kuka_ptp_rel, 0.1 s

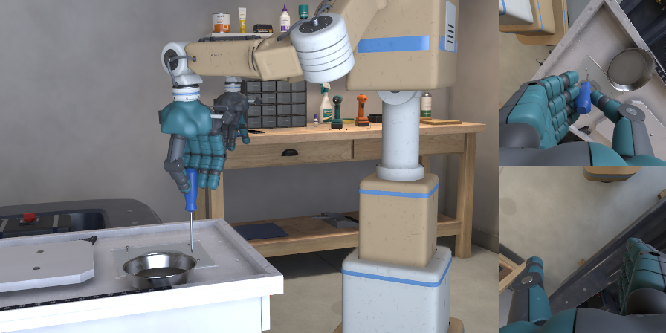R joints 51 12 46 14 -95 -84, 661 -241 187, 0 0 -100, 0 100 0, 156, tips 0 -96 181, 43 93 184, 14 93 184, -14 93 184, -43 93 184. L joints -6 59 105 63 -90 -78, 357 490 193, 2 -8 -100, 0 100 -8, 20, tips 0 27 179, 43 -18 183, 14 -18 183, -14 -18 183, -43 -18 183. Torso joints 687. Camera -326 1503 415, 46 -87 -16, -88 -47 -2

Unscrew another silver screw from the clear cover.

L: PTP_REL {A1 -0.06, A2 -0.13, A3 -0.23, A4 -0.07, A5 -0.79, A6 -11.58}
L: GRIP(4.5)
